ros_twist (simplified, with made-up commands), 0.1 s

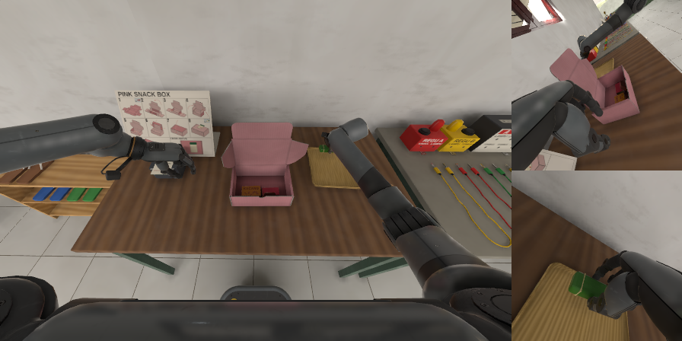R 716 -352 846, 0 -1 -100, 97 -26 0, 11, tips 17 37 123, 27 84 125, 6 44 65, -13 41 58. L 478 233 974, 7 -20 -98, -33 92 -21, 19, tips 17 -22 124, 26 -71 125, 6 -44 75, -13 -40 67. Base. Head 0 52. Camera 127 0 1426, 62 0 -78, 0 -100 0

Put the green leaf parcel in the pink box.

right_twist: {linear: {x: -0.173, y: 0.128, z: 0.050}, angular: {x: 0.03, y: 0.00, z: 0.03}}
right_gripper: {position: 0.000}
right_thumb: {thumb_x: 0.000, thumb_y: 0.000, thumb_z: 0.000}
right_index: {index_x: 0.000, index_y: 0.000, index_z: 0.000}
right_middle: {middle_x: 0.000, middle_y: 0.000, middle_z: 0.000}
right_ring: {ring_x: 0.000, ring_y: 0.000, ring_z: 0.000}
left_twist: {linear: {x: 0.000, y: 0.000, z: 0.000}, angular: {x: 0.00, y: 0.00, z: 0.00}}
left_gripper: {position: 0.019}
left_thumb: {thumb_x: 0.000, thumb_y: 0.000, thumb_z: 0.000}
left_index: {index_x: 0.000, index_y: 0.000, index_z: 0.000}
left_middle: {middle_x: 0.000, middle_y: 0.000, middle_z: 0.000}
left_ring: {ring_x: 0.000, ring_y: 0.000, ring_z: 0.000}
cmd_vel: {linear: {x: 0.000, y: 0.000}, angular: {z: 0.00}}
head: {pan: 0.00, tilt: 0.00}
